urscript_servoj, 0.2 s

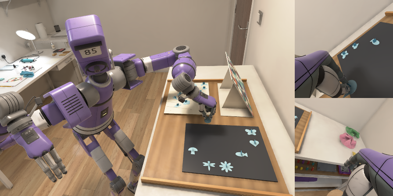R joints -33 77 113 133 101 -98 31, 316 -368 1116, 0 0 -100, 100 0 0, 96, tips 15 -12 123, 21 106 124, 4 106 125, -13 107 122. L joints 130 60 -97 123 53 -91 90, 526 255 960, 5 7 -100, -88 -47 -8, 0, tips 15 -40 124, 17 -52 125, 7 -44 66, -10 -42 58. Torso joints 367. Camera 850 -427 1587, -61 57 -55, 74 66 -13
servoj([-0.5699, 1.3394, 1.9781, 2.3130, 1.7574, -1.7081, 0.5328]) # right
rq_move(0) # right
set_thumb([0.015, -0.012, 0.123]) # right
set_index([0.021, 0.106, 0.124]) # right
set_middle([0.004, 0.106, 0.125]) # right
set_ring([-0.013, 0.107, 0.122]) # right
servoj([2.2659, 1.0444, -1.6924, 2.1405, 0.9182, -1.5818, 1.5770]) # left
rq_move(255) # left
set_thumb([0.015, -0.040, 0.124]) # left
set_index([0.017, -0.052, 0.125]) # left
set_middle([0.007, -0.044, 0.066]) # left
set_ring([-0.010, -0.042, 0.058]) # left
set_torso([0.367])

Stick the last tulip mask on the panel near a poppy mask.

servoj([-0.5700, 1.3400, 1.9777, 2.3117, 1.7564, -1.7081, 0.5319]) # right
servoj([2.2685, 1.3014, -1.6781, 2.2547, 0.9383, -1.3659, 1.2548]) # left
set_thumb([0.016, -0.045, 0.123]) # left
set_index([0.018, -0.048, 0.123]) # left
